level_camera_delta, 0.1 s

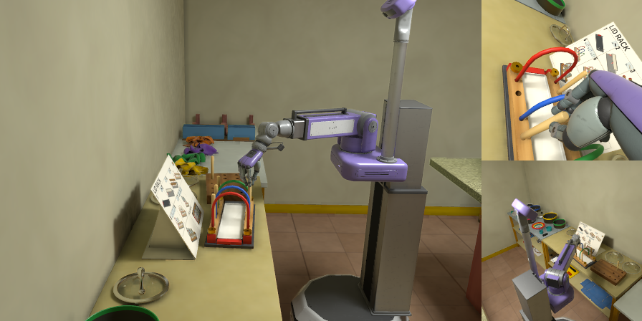R 52 632 1753, -2 100 1, -70 -1 -72, 8, tips 15 36 122, 24 59 122, 7 59 123, -9 30 73, -18 31 65. Base. Camera 1659, 1 29 96, 100 -2 0

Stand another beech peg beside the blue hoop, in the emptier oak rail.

R501497501500500500499t500499500i500499500m500499500r500500501l500500501 B500500500
